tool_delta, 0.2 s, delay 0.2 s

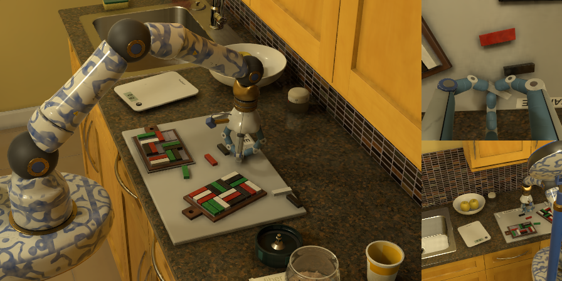R 72 1039 1530, -6 100 0, 20 2 98, 15, tips 0 -15 132, 13 7 133, -15 8 133. Base. Camera 1056, 0 54 84, 100 1 0

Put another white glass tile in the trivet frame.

R513496484500495493497t500500500i497499498m502500498 B500500500
